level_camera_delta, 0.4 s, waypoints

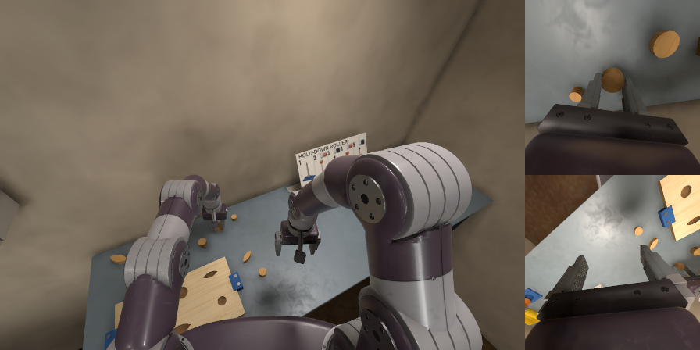R 99 611 309, 0 100 0, -100 0 -5, 94. L -199 820 533, 0 100 1, -100 0 -6, 38. Base. Camera 859, 0 69 72, 100 0 0

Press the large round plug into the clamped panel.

R500500500500500500500 L487441459499493500490 B500500500
